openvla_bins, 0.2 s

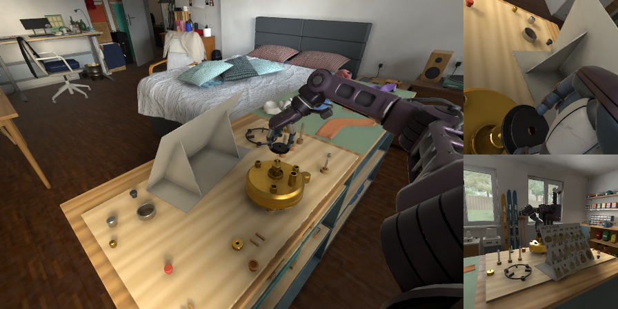R 139 -28 675, 1 82 58, -100 3 -2, 27, tips 13 10 105, 13 62 105, 5 38 53, -9 36 47, -18 35 43. Base. Camera 573, -1 -82 -58

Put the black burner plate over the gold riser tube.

131 139 132 128 129 129 38 128 128 128 128 128 128 128 128 128 128 128 128 128 128 128 128 128 128
